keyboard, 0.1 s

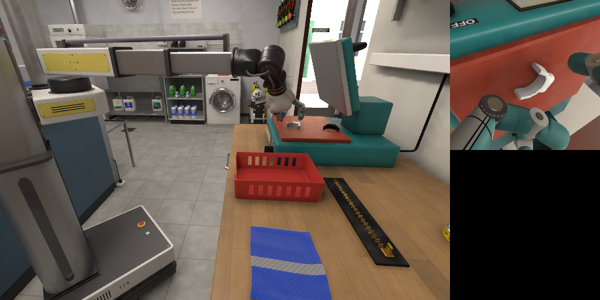R 215 232 751, 36 81 47, 49 -59 64, 73, tips 0 29 102, 45 26 147, -45 26 147. Camera 1247, 0 42 91, 100 1 0

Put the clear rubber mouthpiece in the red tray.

> r1 x1
